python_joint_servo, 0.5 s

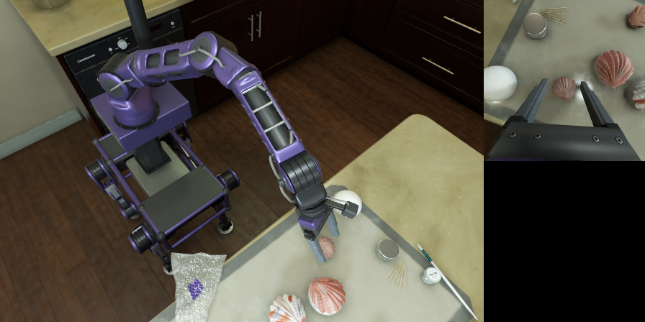R joints -33 60 -53 61 60 55 144, 756 133 942, 43 12 -89, 30 -96 1, 66. Torso joints 70. Camera 844 -188 1666, -46 36 -81, 63 78 -2
arm.servo_j([-0.577, 1.053, -0.925, 1.059, 1.054, 0.956, 2.514])
arm.gripper.move(0.066)
torso.move(0.070)

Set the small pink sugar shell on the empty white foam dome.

arm.servo_j([-0.574, 1.067, -0.911, 1.069, 1.062, 0.935, 2.502])
